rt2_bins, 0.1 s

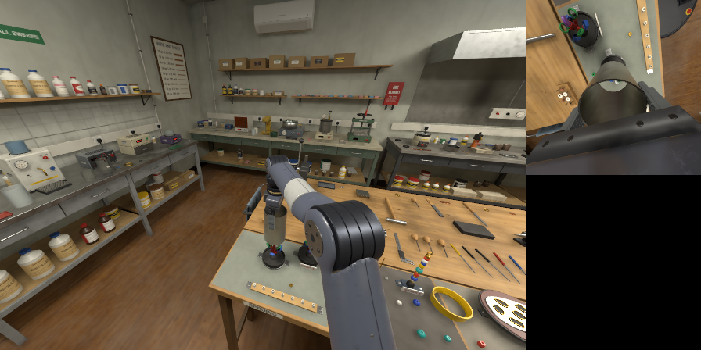R 565 249 244, 0 0 -100, -99 10 0, 88. Base. Camera 31 175 709, 87 20 -46, 23 -97 0

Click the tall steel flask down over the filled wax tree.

0 128 128 114 128 128 128 74 128 128 128
